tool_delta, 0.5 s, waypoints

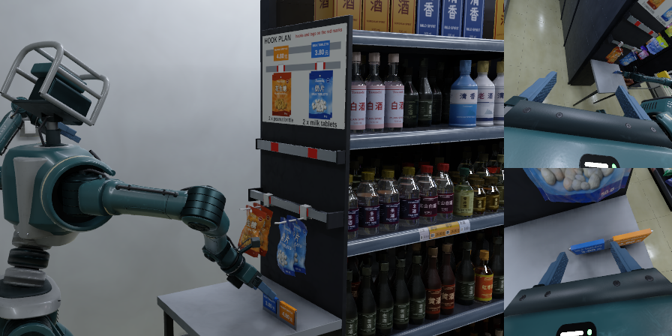R 30 569 1467, 61 71 36, 51 0 -86, 80. L -634 164 1911, 87 49 2, 18 -29 -94, 110. Base. Camera 649, 0 15 99, 100 0 0

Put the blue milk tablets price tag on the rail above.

R502499523500500499500 L500500500 B500500500
